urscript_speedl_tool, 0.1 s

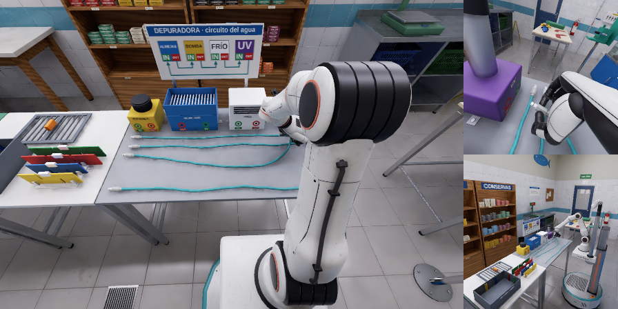R 286 645 619, 3 93 36, 100 0 -8, 4, tips 25 48 154, 26 82 156, 9 64 89, -14 60 79, -31 59 72. Base. Head -2 52. Camera 688, 0 79 62, 100 0 0

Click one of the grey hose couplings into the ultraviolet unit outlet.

speedl(in_tool([0.067, -0.009, 0.048, 0.11, 0.00, -0.31]), a=5)
rq_move(255)
set_thumb([0.000, 0.000, 0.000])
set_index([0.000, 0.000, 0.000])
set_middle([0.000, 0.000, 0.000])
set_ring([0.000, 0.000, 0.000])
set_little([0.000, 0.000, 0.000])
set_base([0.000, 0.000, 0.00])
set_head([0.00, 0.00])
